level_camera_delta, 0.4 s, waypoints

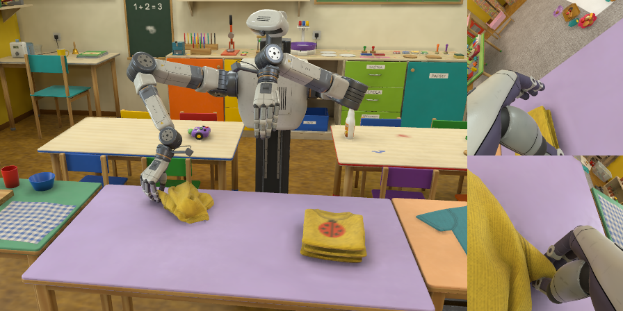R -279 733 1451, 0 100 1, -57 0 -82, 0, tips 16 36 125, 23 51 126, 4 49 126, -12 47 122, -28 49 109. L 79 427 1309, 0 100 0, 13 0 99, 96, tips 15 12 123, 21 -106 124, 4 -106 125, -13 -107 122, -28 -104 102. Camera 752, 0 37 93, 100 1 0

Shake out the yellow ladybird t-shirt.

R497459501500500500500t502531486i496484493m501491495r500500500l500501501 L500500500
